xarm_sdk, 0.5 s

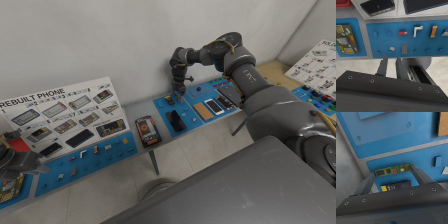R 642 -332 21, 0 0 -100, -100 -4 0, 97. L 401 362 105, 0 0 -100, -24 -97 0, 22. Base. Camera 121 -31 564, 59 -26 -77, -40 -92 0
right.set_servo_cartesian([642.0, -331.8, 20.5, 180.0, 0.0, -88.0])
right.set_gripper_position(753)
left.set_servo_cartesian([401.5, 362.3, 105.1, -179.8, 0.0, -14.1])
left.set_gripper_position(173)
base.move(0.0, 0.0, 0.0)

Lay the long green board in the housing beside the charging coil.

right.set_servo_cartesian([642.0, -332.5, 19.0, 180.0, 0.0, -88.0])
right.set_gripper_position(699)
